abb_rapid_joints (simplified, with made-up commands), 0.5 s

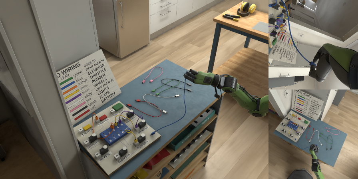R joints 13 26 132 -43 -39, 578 -274 1134, 83 -56 -8, 53 72 45, 3, tips 18 33 107, 18 57 107, 7 45 63, -10 43 56. Torso joints 667. Base. Camera 557 790 1941, 21 -72 -66, -97 -24 -4
MoveAbsJ [12.8,26.5,131.5,-42.8,-39.3], v10, fine, tool0;
g_MoveTo 2.5;
Set_thumb [17.8,33.3,107.0];
Set_index [18.5,57.1,107.5];
Set_middle [6.6,44.6,63.4];
Set_ring [-10.0,43.2,56.1];
Set_torso [667.4];
Set_base [0.0,0.0,0.0];

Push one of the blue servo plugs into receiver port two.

MoveAbsJ [12.6,31.0,133.5,-60.9,-20.8], v150, fine, tool0;
g_MoveTo 0.1;
Set_thumb [18.0,37.2,105.1];
Set_index [18.5,54.9,106.4];
Set_middle [6.6,44.6,65.4];
Set_ring [-10.0,42.4,57.7];
